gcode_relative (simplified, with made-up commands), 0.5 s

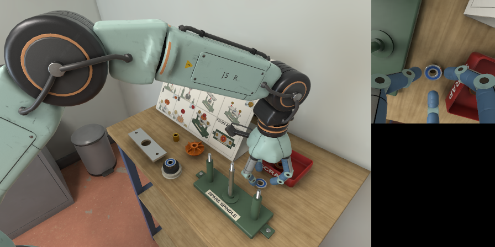R 532 -223 39, -1 1 -100, 98 -18 -1, 39, tips 0 -28 147, 24 13 146, -24 14 147. Base. Camera 183 -404 486, 47 65 -59, 77 -63 -9

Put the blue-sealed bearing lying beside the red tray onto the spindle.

G91 G1 X-0.7 Y1.9 Z-25.1 A0.4 B0.3 C-0.1 S39.5
